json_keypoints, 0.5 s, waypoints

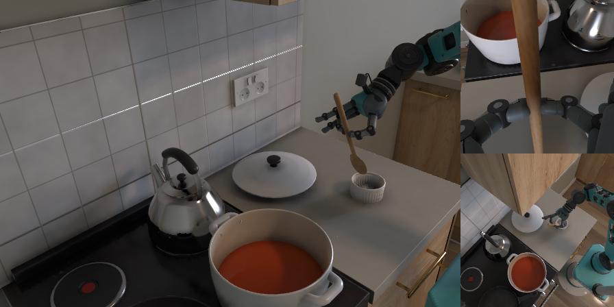R 421 81 232, 12 81 -58, 99 -11 5, 5, tips 0 -12 107, 19 73 119, 0 7 109, -19 65 122. Camera -37 840 693, 65 -57 -50, -68 -73 -5
{"arm": {"points": [406.7, -16.2, 300.8, 409.1, 82.2, 231.1, 433.4, 79.4, 232.3], "thumb": [0.0, -12.5, 106.7], "index": [19.3, 72.6, 119.0], "middle": [0.0, 6.8, 108.5], "ring": [-19.3, 65.1, 122.1]}}

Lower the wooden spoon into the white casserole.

{"arm": {"points": [421.6, -58.5, 272.8, 415.0, 39.6, 203.3, 435.0, 39.2, 203.6], "thumb": [0.0, 2.6, 97.6], "index": [19.3, 74.4, 117.8], "middle": [0.0, -18.1, 85.6], "ring": [-19.3, 64.8, 122.2]}}
